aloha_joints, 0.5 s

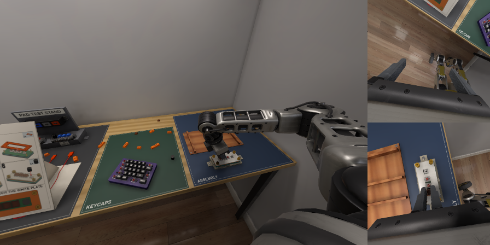R joints 67 65 -84 116 -115 105 157, 349 -360 873, -12 -42 -90, -97 26 0, 11. L joints 0 115 17 129 -60 87 -139, 297 313 1080, 0 0 -100, 0 -100 0, 110. Torso joints 412. Base. Head -29 36. Camera 117 -42 1301, 71 -39 -58, -48 -88 0
[0.002, 2.006, 0.290, 2.243, -1.055, 1.513, -2.418, 1.00, 1.176, 1.135, -1.474, 2.029, -2.014, 1.830, 2.734, 0.10, 0.412, 0.000, 0.000, 0.000, -0.499, 0.621]

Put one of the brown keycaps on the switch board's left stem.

[0.001, 2.007, 0.291, 2.243, -1.055, 1.512, -2.418, 1.00, 1.167, 1.132, -1.478, 2.022, -2.023, 1.820, 2.734, 0.08, 0.411, 0.000, 0.000, 0.000, -0.498, 0.621]
